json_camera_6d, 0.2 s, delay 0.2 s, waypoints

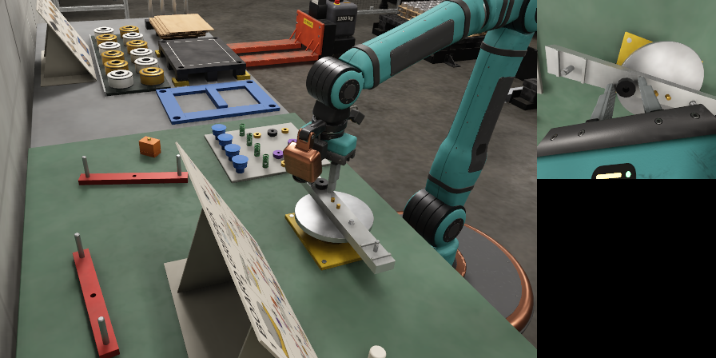R 114 7 998, -4 84 55, 80 36 -48, 38. Base. Camera 632, 4 -84 -54
{"arm": {"position": [0.114, 0.007, 0.998], "rotation": [0.598, -0.416, 0.685, 0.800, 0.357, -0.482], "gripper": 0.038}, "base": [0.000, 0.000, 0.000]}

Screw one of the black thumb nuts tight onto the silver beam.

{"arm": {"position": [0.114, 0.007, 0.998], "rotation": [-0.401, -0.513, 0.759, 0.915, -0.185, 0.358], "gripper": 0.038}, "base": [-0.001, -0.001, 0.001]}
